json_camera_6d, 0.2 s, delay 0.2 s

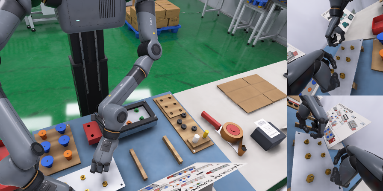R -268 358 681, 0 72 69, 95 22 -23, 1, tips 18 33 106, 25 57 107, 6 44 74, -13 40 66. L -169 278 772, -14 77 62, 22 -59 78, 3, tips 17 -31 107, 25 -59 108, 6 -44 75, -13 -40 66. Base. Camera 821, 9 -73 -68
{"right": {"position": [-0.268, 0.358, 0.681], "rotation": [0.315, -0.660, 0.682, 0.949, 0.216, -0.229], "gripper": 0.001, "thumb": [0.018, 0.033, 0.106], "index": [0.025, 0.057, 0.107], "middle": [0.006, 0.044, 0.074], "ring": [-0.013, 0.040, 0.066]}, "left": {"position": [-0.169, 0.278, 0.772], "rotation": [-0.966, -0.244, 0.084, 0.217, -0.589, 0.778], "gripper": 0.003, "thumb": [0.017, -0.031, 0.107], "index": [0.025, -0.059, 0.108], "middle": [0.006, -0.044, 0.075], "ring": [-0.013, -0.040, 0.066]}, "base": [0.000, 0.000, 0.000]}

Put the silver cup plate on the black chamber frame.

{"right": {"position": [-0.268, 0.358, 0.681], "rotation": [0.315, -0.659, 0.683, 0.949, 0.216, -0.228], "gripper": 0.005, "thumb": [0.017, 0.031, 0.107], "index": [0.025, 0.061, 0.109], "middle": [0.006, 0.045, 0.075], "ring": [-0.013, 0.040, 0.067]}, "left": {"position": [-0.170, 0.279, 0.775], "rotation": [-0.966, -0.244, 0.082, 0.215, -0.588, 0.780], "gripper": 0.005, "thumb": [0.017, -0.031, 0.108], "index": [0.025, -0.061, 0.109], "middle": [0.006, -0.044, 0.074], "ring": [-0.013, -0.040, 0.067]}, "base": [0.000, 0.000, 0.000]}
